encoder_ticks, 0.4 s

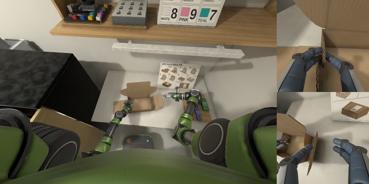R joints 33 8 81 68 -111 41, 524 -283 150, 49 48 -73, 34 -87 -34, 53, tips 0 -35 146, 12 35 146, -12 34 147. L joints -13 -16 84 77 -27 24, 494 106 40, 82 4 -57, 5 -100 0, 0, tips 0 6 144, 12 -8 145, -12 -7 146. Torso joints 761. Base. Head 0 60. Camera 96 -1 950, 50 0 -87, 0 -100 0
2419,2134,2968,2822,782,2517,53,0,-35,146,12,35,146,-12,34,147,1900,1864,3000,2925,1737,2325,0,0,6,144,12,-8,145,-12,-7,146,761,0,0,2048,2047,2730

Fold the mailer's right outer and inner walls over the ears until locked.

2426,2170,2801,2795,806,2386,53,0,-35,146,12,35,146,-12,34,147,1899,1872,2972,2974,1739,2267,0,0,-20,127,12,15,134,-12,15,134,760,0,0,2048,2047,2730
